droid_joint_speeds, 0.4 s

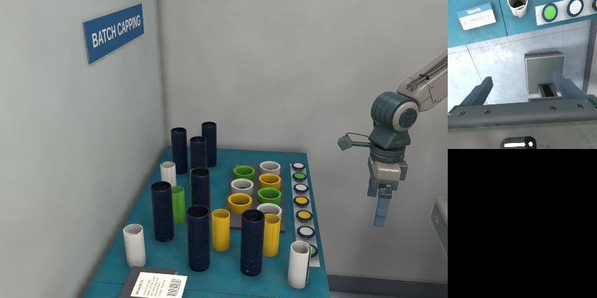R joints -32 10 1 111 0 59 33, 415 226 257, 0 0 -100, 0 -100 0, 110. Torso joints 488. Base. Camera 595 1037 756, 18 -88 -43, -98 -21 0

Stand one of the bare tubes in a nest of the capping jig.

[0.00, 0.00, 0.00, -0.01, 0.00, 0.01, 0.00, 0.00, 0.000, 0.000, 0.000, -0.546]
